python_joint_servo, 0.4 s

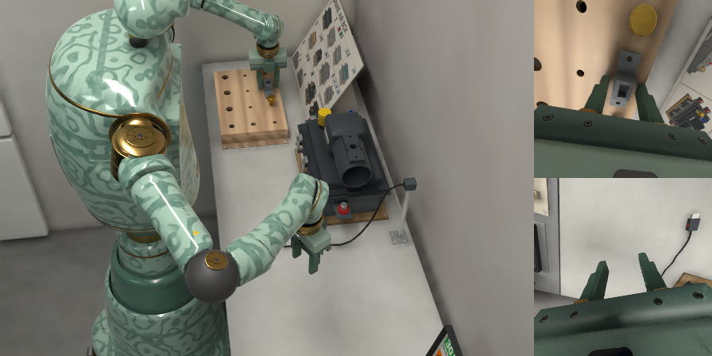R joints 84 68 -91 122 110 -99 51, 387 -309 181, 1 -1 -100, -55 84 -1, 46. L joints 18 75 -36 101 95 -84 -43, 362 474 62, 0 0 -100, 100 5 0, 40. Torso joints 363. Base. Camera 245 -1229 1397, 4 70 -72, 100 -7 -1
right.servo_j([1.466, 1.195, -1.587, 2.129, 1.912, -1.727, 0.896])
right.gripper.move(0.046)
left.servo_j([0.320, 1.318, -0.630, 1.755, 1.660, -1.466, -0.750])
left.gripper.move(0.040)
torso.move(0.363)
base.move(0.000, 0.000, 0.000)

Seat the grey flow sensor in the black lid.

left.servo_j([0.320, 1.319, -0.630, 1.755, 1.661, -1.466, -0.751])
left.gripper.move(0.000)
